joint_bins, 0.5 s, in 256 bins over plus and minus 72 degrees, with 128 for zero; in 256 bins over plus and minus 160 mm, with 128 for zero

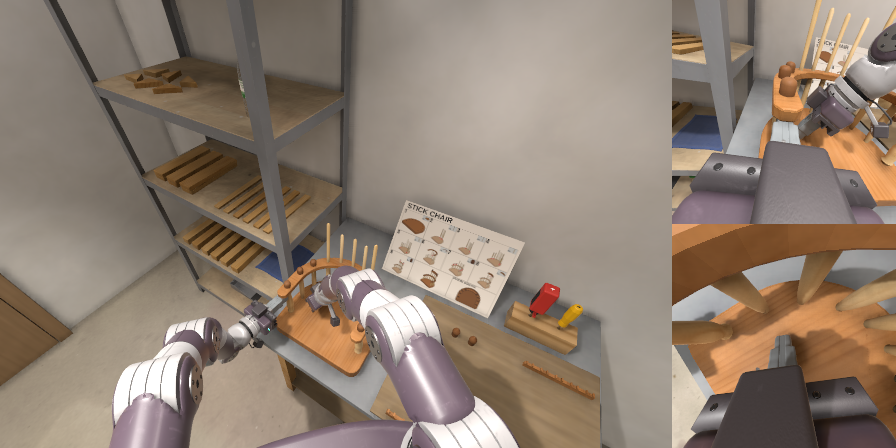R joints -9 83 28 38 44 10 -58, 608 -75 833, 39 18 -90, 42 -91 0, 0. L joints 2 94 24 45 -55 -75 13, 592 29 928, 63 -77 -8, -77 -63 0, 0. Torso joints 890. Base. Camera 19 -17 1771, 71 -16 -69, -22 -98 0

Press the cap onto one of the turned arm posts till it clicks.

128 128 128 128 128 128 128 0 128 124 130 131 128 127 127 0 128 128 128 128
